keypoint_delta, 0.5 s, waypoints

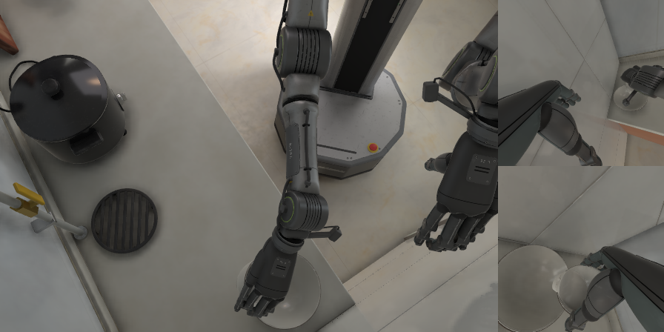R 32 974 57, -32 95 -2, -19 -8 -98, 106, tips 12 -4 149, 27 124 148, 4 117 152, -17 109 148, -34 124 122. L 310 684 173, 0 100 0, 22 0 98, 114, tips 18 13 147, 25 -124 148, 5 -124 149, -15 -125 145, -33 -123 122. Camera 1918, 0 94 33, 100 0 0

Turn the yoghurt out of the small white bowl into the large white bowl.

R549521501398459467452457493t498530502i498489502m501488500r501488500l500501499 L501500500499500500499500500
